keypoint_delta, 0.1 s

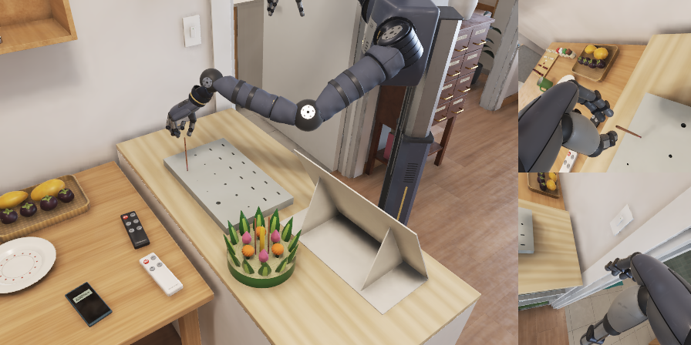R 109 504 1662, 0 100 0, -100 0 6, 96, tips 15 -12 123, 21 106 124, 4 106 125, -13 107 122, -28 104 102. L -240 772 1241, 0 100 0, 100 0 3, 20, tips 15 -29 124, 24 -64 126, 6 -65 125, -10 -40 66, -22 -39 59. Base. Camera 959, 1 60 80, 100 -2 0

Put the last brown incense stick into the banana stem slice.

R500500500 L500502501495500500504500500t500499500i500502500m500499500r500500500l501500499 B500500500
